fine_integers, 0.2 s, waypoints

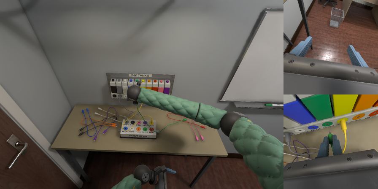R 847 70 1018, 59 0 -81, 0 -100 1, 12. L 403 -168 812, 0 -87 -50, -100 0 0, 99. Base. Camera 147 4 1673, 76 3 -65, 4 -100 0
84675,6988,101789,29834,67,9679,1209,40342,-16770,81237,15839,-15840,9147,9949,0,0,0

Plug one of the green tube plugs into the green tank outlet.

85756,7144,101915,29694,-70,10049,0,40337,-16779,81243,15841,-15847,9146,9949,2,-3,-3
